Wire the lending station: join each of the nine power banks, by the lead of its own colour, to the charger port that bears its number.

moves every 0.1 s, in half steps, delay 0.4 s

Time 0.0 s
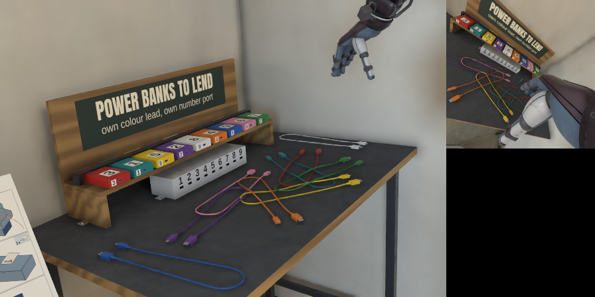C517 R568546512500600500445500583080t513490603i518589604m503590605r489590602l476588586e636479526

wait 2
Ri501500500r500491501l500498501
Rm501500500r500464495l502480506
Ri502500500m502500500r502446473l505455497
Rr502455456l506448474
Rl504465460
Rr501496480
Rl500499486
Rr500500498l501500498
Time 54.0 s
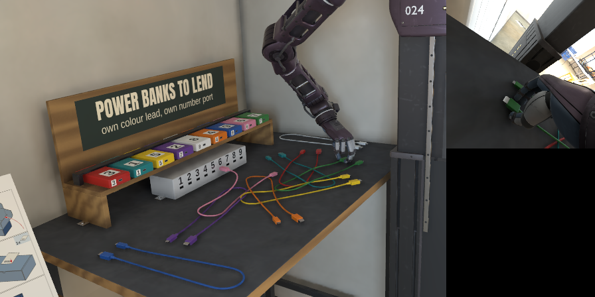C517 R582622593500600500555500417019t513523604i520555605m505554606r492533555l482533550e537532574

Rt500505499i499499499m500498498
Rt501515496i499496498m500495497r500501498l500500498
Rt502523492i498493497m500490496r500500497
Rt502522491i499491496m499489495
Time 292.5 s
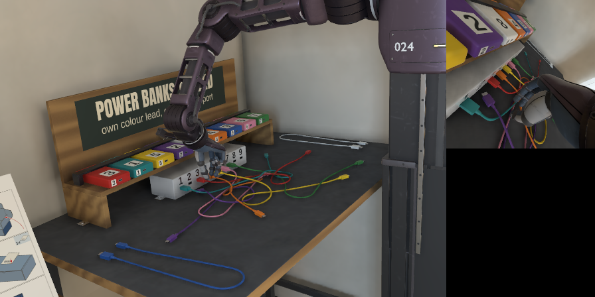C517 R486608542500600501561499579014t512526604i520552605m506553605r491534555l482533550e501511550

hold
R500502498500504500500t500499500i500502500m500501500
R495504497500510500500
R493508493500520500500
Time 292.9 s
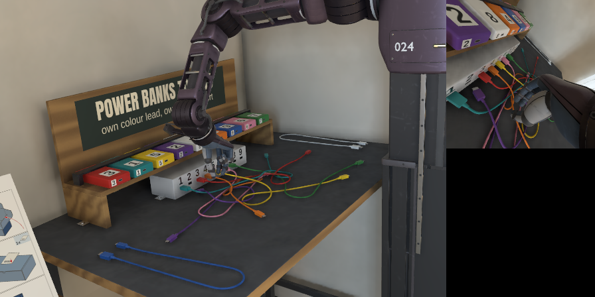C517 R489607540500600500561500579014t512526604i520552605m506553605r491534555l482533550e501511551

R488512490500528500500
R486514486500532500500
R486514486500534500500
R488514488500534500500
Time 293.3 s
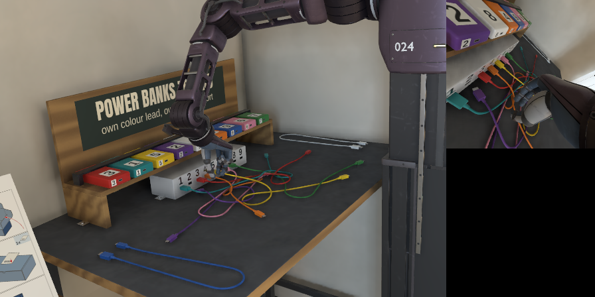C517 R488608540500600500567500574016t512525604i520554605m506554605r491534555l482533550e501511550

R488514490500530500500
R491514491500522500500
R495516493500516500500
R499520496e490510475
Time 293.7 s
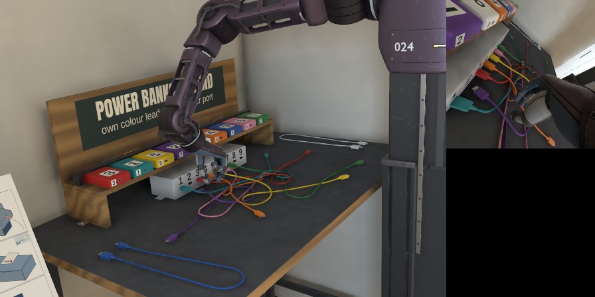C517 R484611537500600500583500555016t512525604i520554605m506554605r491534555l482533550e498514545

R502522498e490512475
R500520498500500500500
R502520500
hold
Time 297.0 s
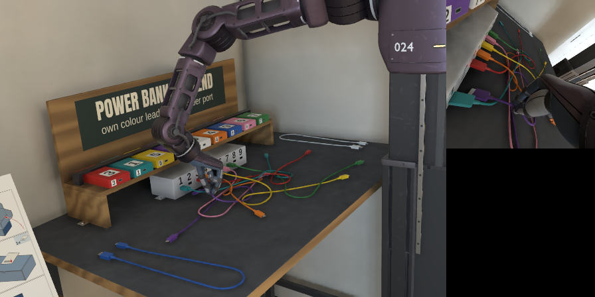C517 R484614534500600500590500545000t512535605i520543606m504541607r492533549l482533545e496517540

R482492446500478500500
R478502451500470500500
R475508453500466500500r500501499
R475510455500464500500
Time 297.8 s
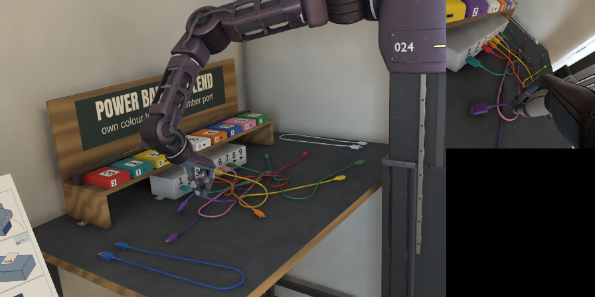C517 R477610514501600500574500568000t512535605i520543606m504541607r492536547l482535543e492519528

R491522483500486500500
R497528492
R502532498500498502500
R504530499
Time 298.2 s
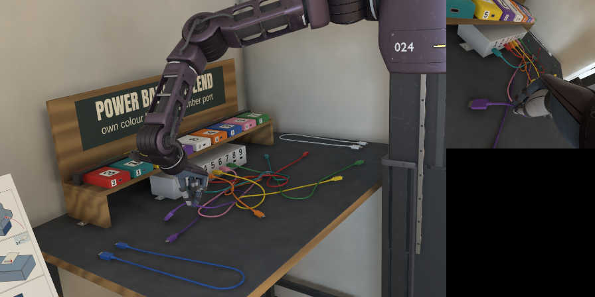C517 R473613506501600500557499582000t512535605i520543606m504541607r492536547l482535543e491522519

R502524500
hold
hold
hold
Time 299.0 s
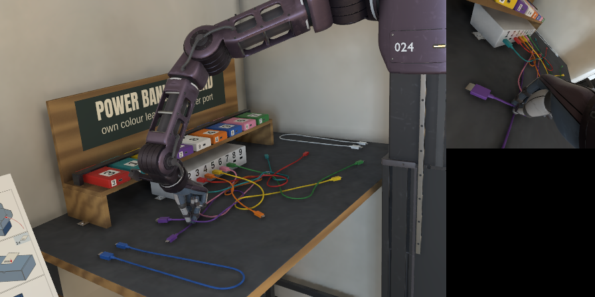C517 R472621505500600500554500584000t512535605i520543606m504541607r492536547l482535543e492527514

Rt500487499i500513500m500515499r500499508l500499504
Rt500485500i499513499m500515499r500499507l500499503
Rt500491500i500507500m500509500l500500501
Rt500497500m500503500l500500501
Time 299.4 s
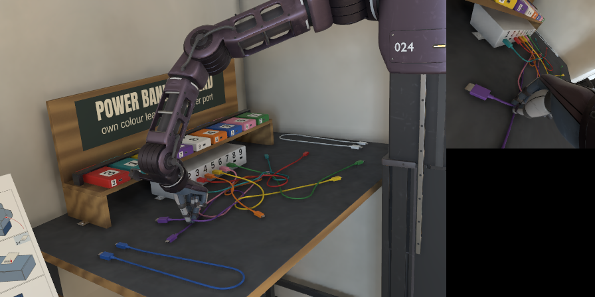C517 R472621505500600500554500584000t513535604i520546606m505544606r492535548l482534545e492527514

Rl500500501
Rl500500501
Rl500500501
Rl501500501
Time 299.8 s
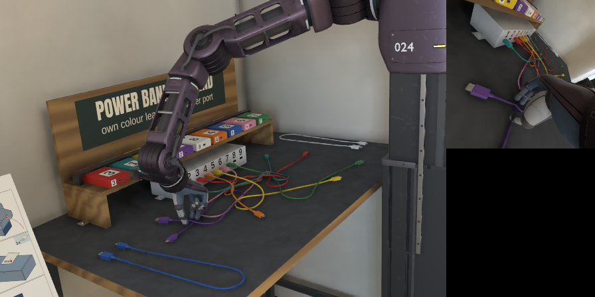C517 R472621505500600500554500584023t513522604i520557605m505557605r492534555l482533548e492527514

Rl501500501
R502494500
R502482500l500500501
R496472503500496500500
R485470506500490500500
R473470510500482500500
R460466514500474500500
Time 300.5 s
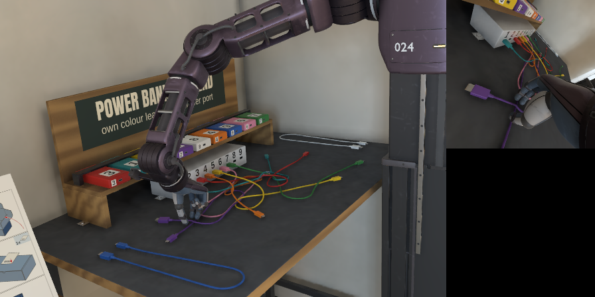C517 R472620505500600500554500584022t513522604i520557606m506557605r492534555l482533550e491526515

R456466515500472500500
R465474511500480500500
R479484507500488500500
R490492503
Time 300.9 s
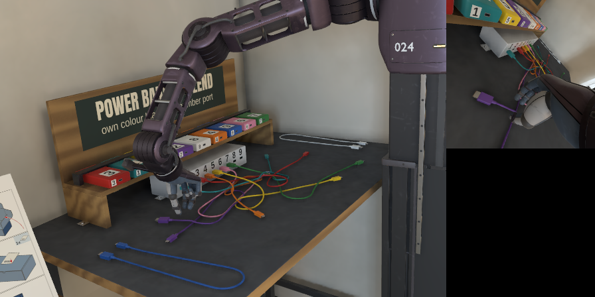C517 R466613507500600500543500590022t513522604i520557606m506557605r492534555l482533550e491522517

R498496500500498502500
hold
hold
R498512500500496500500
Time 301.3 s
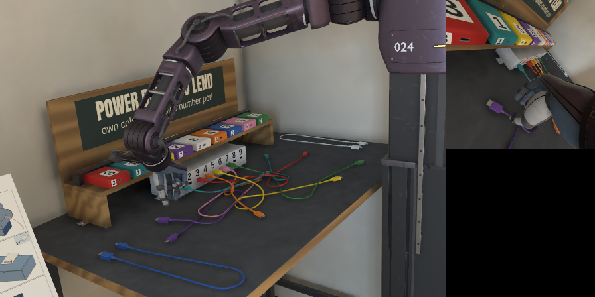C517 R460609509501600500534500594022t513522604i520557606m506557605r492534555l482533550e490521518

R490526503500492500500e501516478
R489538506500490500500e504524473
R489542506500492500500e508532474
R495538505e509532476
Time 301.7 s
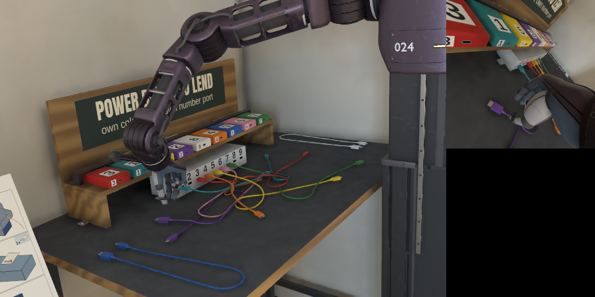C517 R460610509500600500532500595022t513522604i520557606m506557605r492534555l482533550e490521518

R500530502500498502500
R502520500
R502512500
R502506500
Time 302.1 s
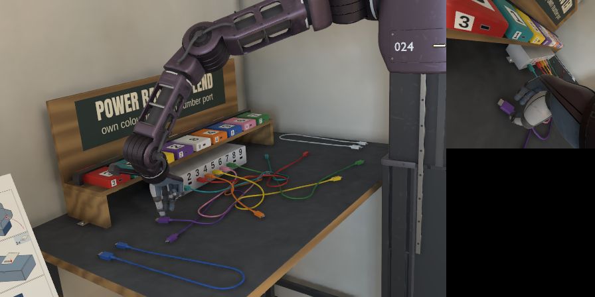C517 R457619510501600500527500596022t513522604i520557606m506557605r492534555l482533550e491527512

hold
hold
Rt500504500i500494500m500495500
R500498500
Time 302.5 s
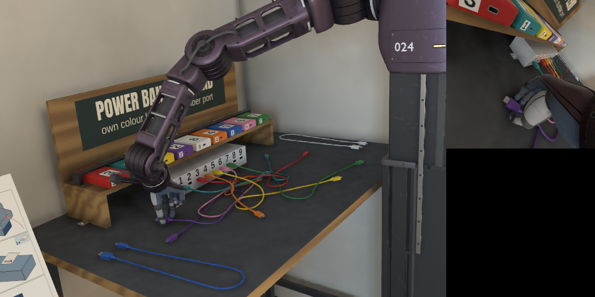C517 R457622510500600500527500596022t513522604i520557606m506557605r492534555l482533550e492530510

Rt500504500i500493500m500495500
R502500500t500504500i500493499m500495500
Rt500499500i500495500m500495500
Rt500501499i499498499m500499499
Rt501510497i498495498m499497498r500500499l500500499
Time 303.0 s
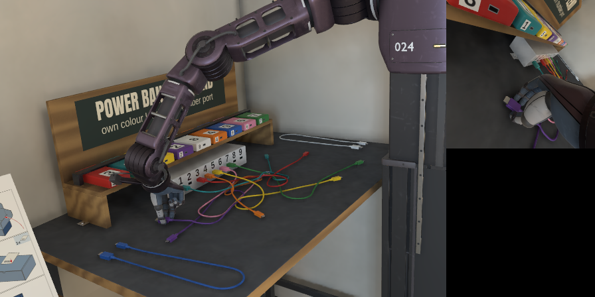C517 R457622510500600500527500596015t513525604i520553606m506553605r492534555l482533550e492530510

Rt502520494i498492497m499494497r500500497l500500498
Rt503524491i498490496m499491496l501500498
Ri498489496l501500498
R502496500t502521492i498488495m500490495r500500498l501501498
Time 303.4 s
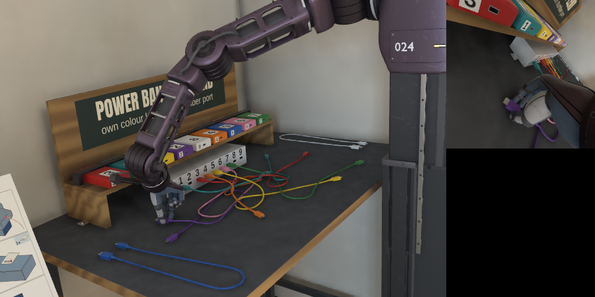C517 R457622510500600500527500596014t513524604i520550606m506550605r492534555l482533550e492530510

R502486500r500500498
R502468502r500500498l500500498
R507442503
R513426508500502500500i498489496r500500498l500500498
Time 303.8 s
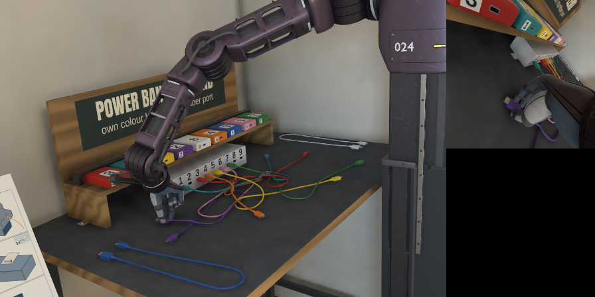C517 R457622510500600500527500596010t513527604i520550606m505551605r492534553l483533548e492530510

R541436528500512500500
R568456548500522500500
R584476562500526498500t503521492r500501498l500501498
R593492565500528498500
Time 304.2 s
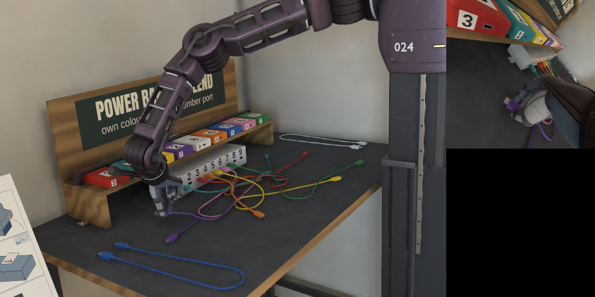C517 R457614511500600500527500596010t512527604i520550605m506551605r492534550l482533546e490521517

R595500566500528500500
R593502565500528500500
R586512560500526498500i498488496r499501499l500501500
R573524552502522498500
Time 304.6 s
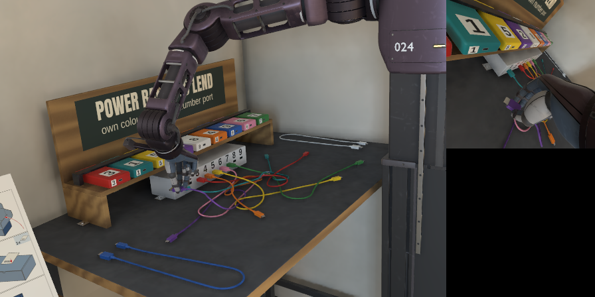C517 R471605521500600500541500591010t512527604i520550605m506551605r492534548l482534544e494514536

R543532530502514498500
R516532510
R502520498
hold
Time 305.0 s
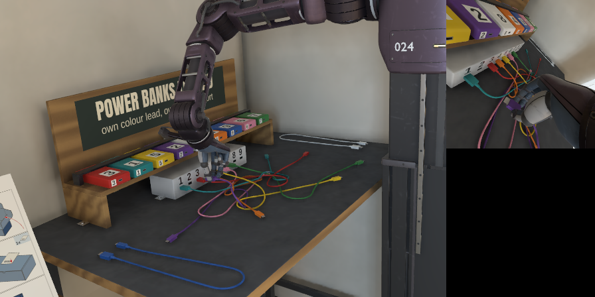C517 R490607534499600500558501582010t513527604i520550606m506551605r492535547l482535543e500512548

hold
hold
hold
hold
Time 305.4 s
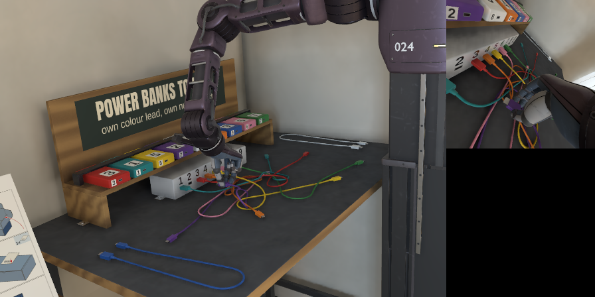C517 R493613537500600500561500579010t513527604i521550606m506551605r491535547l482535543e499513546

hold
R500500500
R491500507500502500500
R476502518502504500500
R458504531504508497500
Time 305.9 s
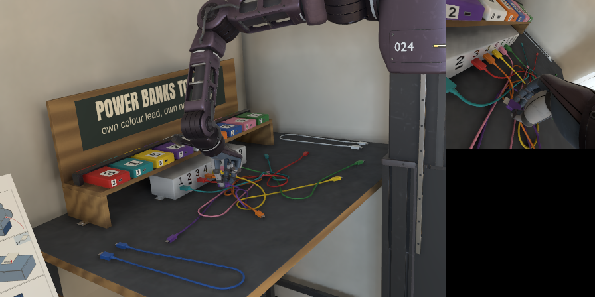C517 R494613537500600500561500579010t513527604i521550606m506551605r491535547l482535543e499513546

R447508538504510497500
R447512538502508498500
R457514533502504500500
R469510523
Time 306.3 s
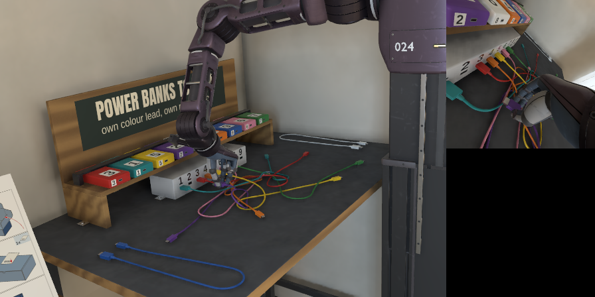C517 R489614541501600501564498577010t513527604i521550606m506551605r491535547l482535543e498514545

R482504515
R493500507
hold
hold
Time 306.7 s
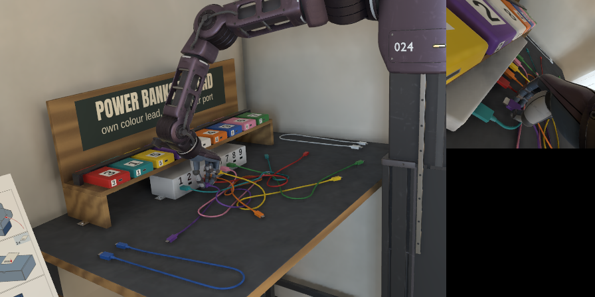C517 R479616548502600502567497574010t513527604i521550606m506551605r491535547l482535543e497517541

R496498503
R489498506
R487498508
R487500508
R491500507
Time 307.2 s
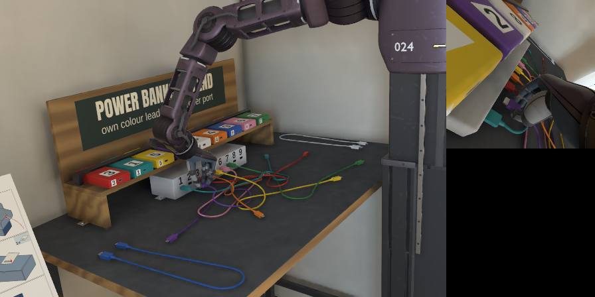C517 R478616549502600503567497574010t513527604i521550606m506551605r491535547l482535543e496518541

R493498505
R493498505
R495498505
Rt505521492i497488495r500501500
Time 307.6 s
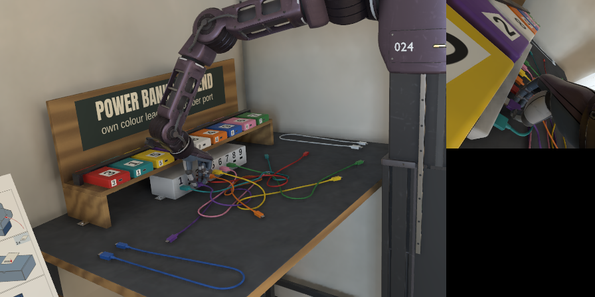C517 R474617551502600503567497574010t513527604i521550606m506551605r491535547l482535543e496519539

R496500503
hold
hold
R496498501504500499500t506525489i498486494m499488495
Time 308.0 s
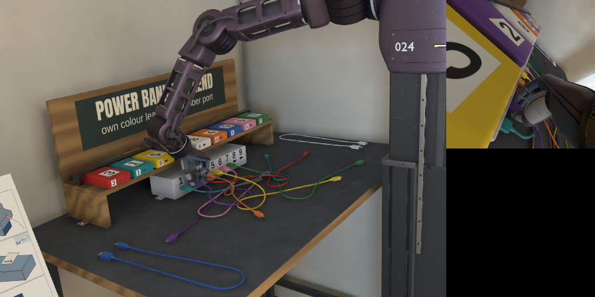C517 R474616552502600502567497574010t511527604i521550606m506551605r491535547l482535543e496520539

R494498501506500497500t507534481i497481491m498483491
R492500499507500495500t507535480i496480490
R490500500t507536480i497479490m497482490
R490500502504500499500i498478490m495481490
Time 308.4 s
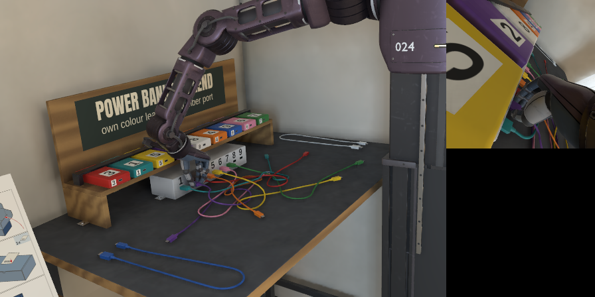C517 R473616552503600503567496575010t512527604i520550606m506551605r491536547l482535543e496520538

R486500502
R486502502
R488502504
hold
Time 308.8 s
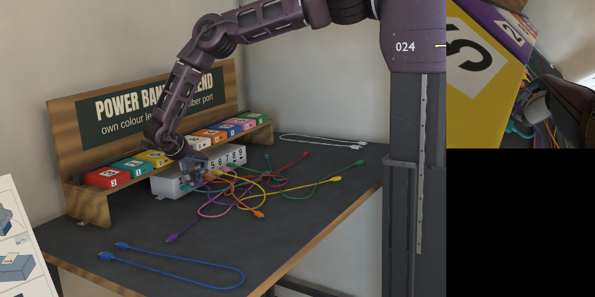C517 R473616552506600506567491574009t512528604i519550606m508550605r491536547l482535543e495522535

hold
R489500506504500499500
R487502506506500497500
R487502508498498502500t506535480m497482490
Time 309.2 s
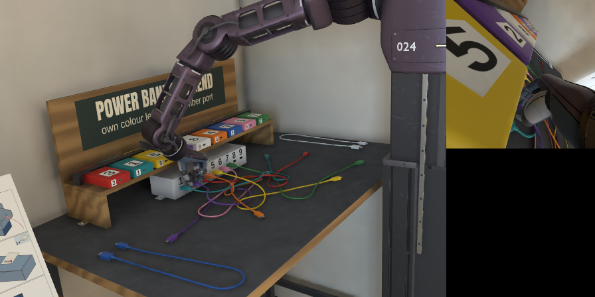C517 R472616552506600507567491574009t512528604i519551606m507550605r491536547l482535543e495523534

R489502508493498509500
R489502508
R489502506500500502500
hold
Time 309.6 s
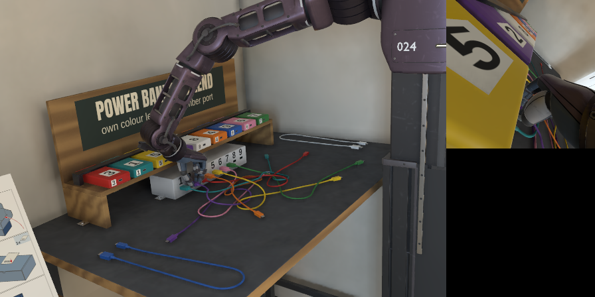C517 R472617552508599509567488573009t512529604i519551606m507550605r491536547l482535543e495524533

hold
R495500505502498502500t507532483i498478491m499482491
R499500504t506529486i498480492m499484492
R500500502t506526488i499482493m500485493
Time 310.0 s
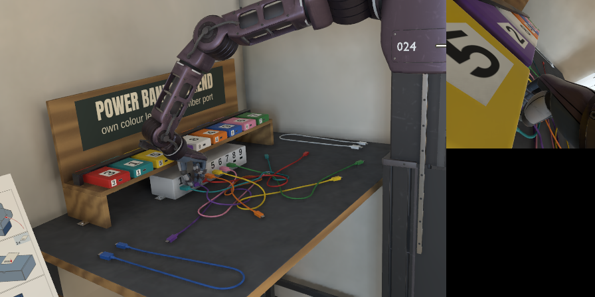C517 R472617552506600506567492574009t511529603i519551606m506551605r491536547l482535543e495523535

R504498501t506524489i501483493m501487493
R504498501t505523491i500484494m498487494
Rt504522491i497485494m498488494
Ri496487494
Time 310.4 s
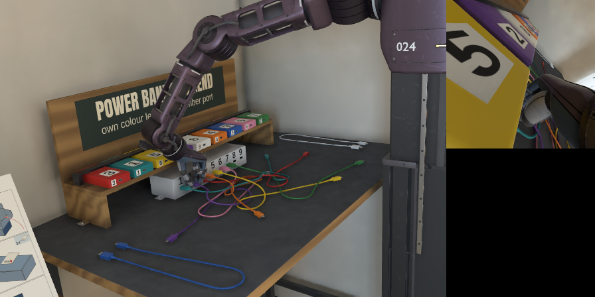C517 R472617552506600506567491574010t511529604i517551606m505551605r491536547l482535543e495523535

Rt505522492i497487495
Rt504516494i499490496m498491496
Rt501506499i500497499m499497499
Rt500499500i500501500m500501500
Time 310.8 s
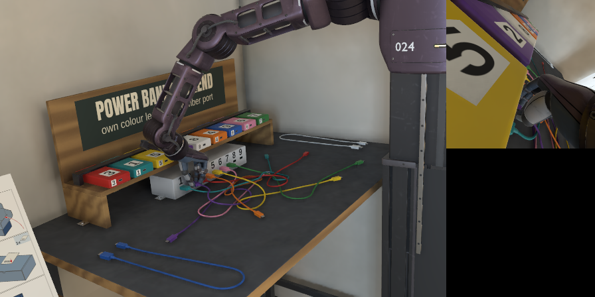C517 R473617553505600507567491574010t511527604i520550606m507551605r491536547l482535543e495522536

Rt500497500i499503500m501503500
Rt500496500i499505500m501505500
Rt501495500i499507500m500506500r500498502l500498502
Rt501497500i500505500m499504500r500497503l500499502
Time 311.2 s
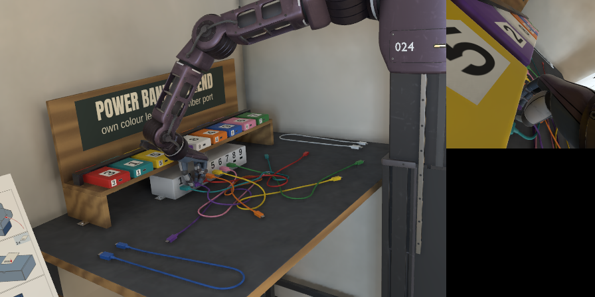C517 R473617553505600507567491574012t511526604i520551606m506551606r491536547l482535543e495522536

Ri501502499r500500504l500499504
Rt502499500m499499499r500500503l500499502
Ri500499500r500500502l501498503
R504498497t501498501r500500502l501499503
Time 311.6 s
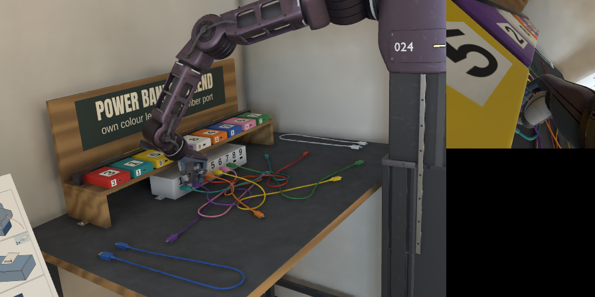C517 R472617553505600507567491574021t511523604i519557606m507557606r491535548l482534544e495522536

Rt501498501r500500502l501500503
R504498497l500500502
R504496497r500500502
R506492497
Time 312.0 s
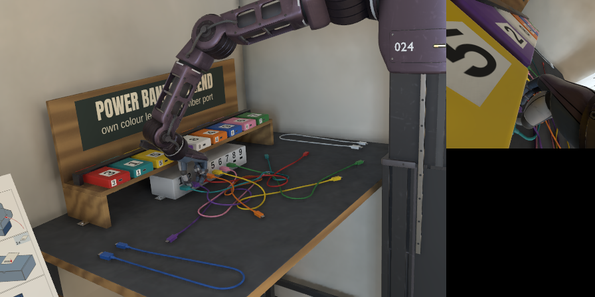C517 R473617553505600507567492574021t513523604i520557606m506557605r491534552l482533548e495522536

R507486495t499499500
R511480492t499500500r500500501
R524474482496500501500
R538472474494500503500
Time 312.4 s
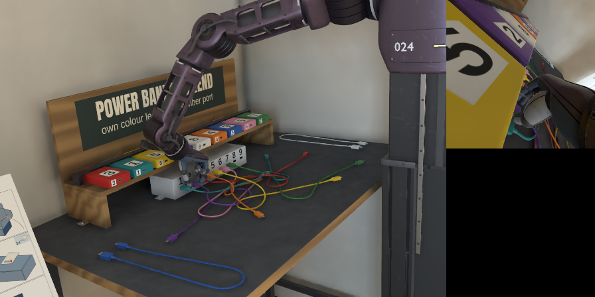C517 R473616552505600507567492574022t514521605i520557606m505556605r492534554l482533550e496521537

R553468463493500505500t500501500
R558466459493500507500
R547474466495500505500
R533484475494500503500
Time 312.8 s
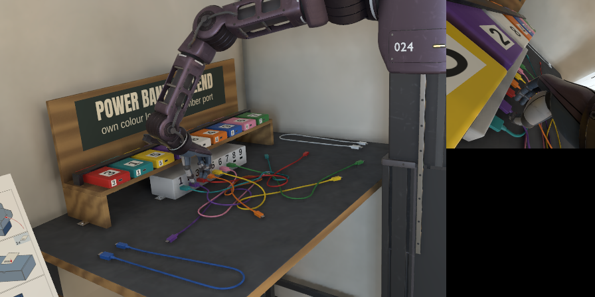C517 R477611549504600505567494574022t513521605i520557606m505556605r492534555l482532550e497516543

R516492487
R505496495
hold
hold
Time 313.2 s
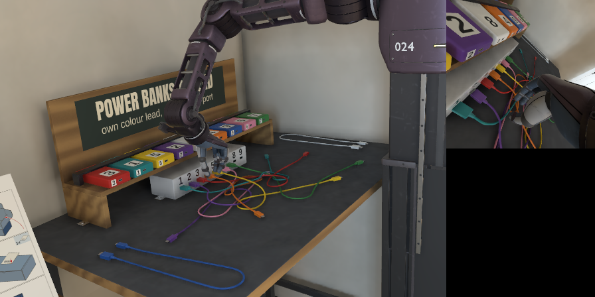C517 R487606542500600500567500575022t513522605i520557606m505556605r492534555l482532550e502511551

R489504508500498500500t500499500m500501501
R474510518500496500500
R456516529502492500500
R445520535502490500500
R452524530
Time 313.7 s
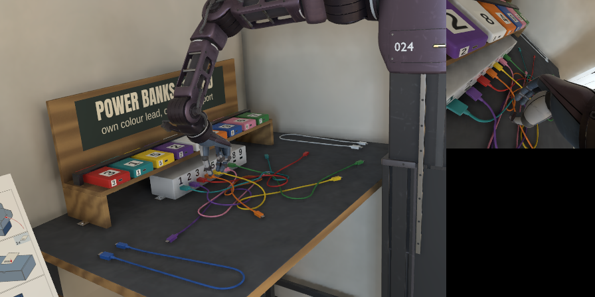C517 R487606542500600499567501575022t513522605i520557606m505556605r492534555l482532550e502510552

R467524523500496502500
R480524515
R491524507
R498522500
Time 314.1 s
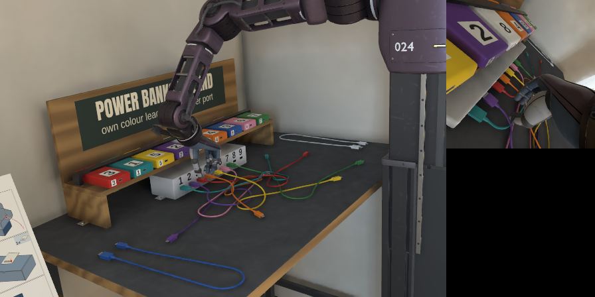C517 R477610548501600500562500578023t513521605i520557606m506558606r492534555l482532550e499514546

R500518500
R502512498
R502504498
hold
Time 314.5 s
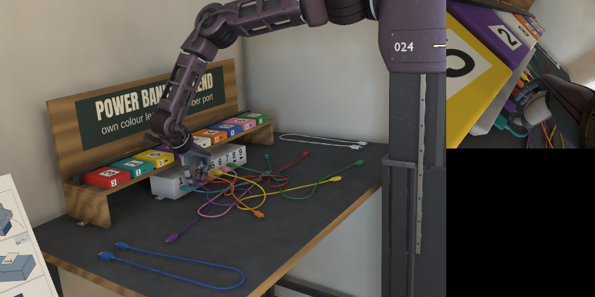C517 R473615551500600500562500579023t513521605i520557606m506558606r492534555l482532550e497517542

hold
Rt499497500
Rt500504500i500493499m500494499
hold
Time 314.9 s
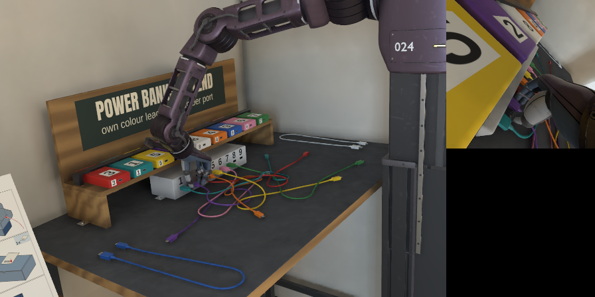C517 R473617551500600500562500579021t513523604i520557606m506558606r492534555l482532550e497519541

Ri500494500m500494500
Rt500499500i500501500m500495500
Rm500495500
Rt500501500i500498500m500499500
Rt501517495i499490497m499495497r500500499l501500499
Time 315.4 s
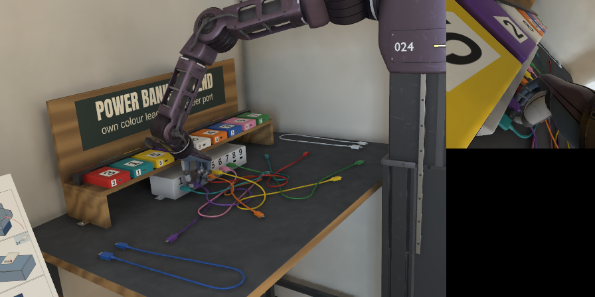C517 R473617551500600500562500579014t513525605i520553605m506553605r492534555l482532550e497519541

Rt503530487i498483494m499488493r500500498l501501498
Rt505538479i497479491m499483490
R502498498502500498500r500500498l501500498
R500498498504500497500t504534481r500500498l500500498
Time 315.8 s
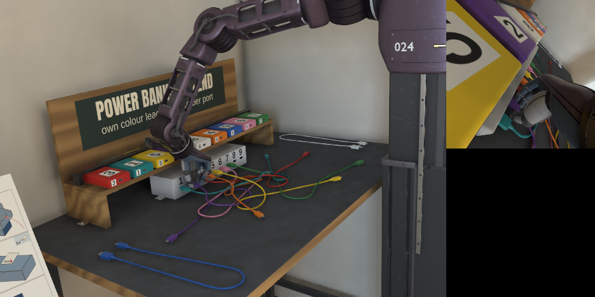C517 R473617551500600500562500579014t513524605i520553606m506550606r492534555l482532550e497519541

R502500500504500497500i503479491r500500498
R504498501504500497500t505534481i504478491r500500498l500500498
R502498502506500497500
R496498501505500495500t505534480i499477490m501486492r500500498l500501498
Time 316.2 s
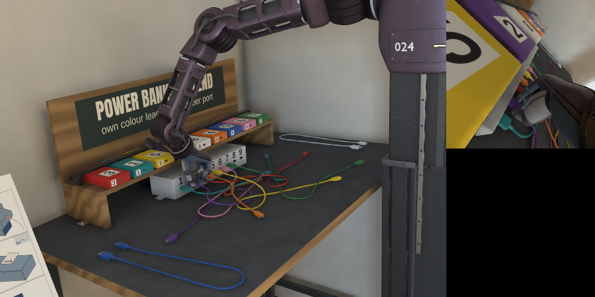C517 R473617551501600501562499579006t513530603i513552605m503546603r492534553l483533548e496519540

R494500503505500495500
R493500505506500497500
R489498510t505535480r500501498l500501498
R486500512
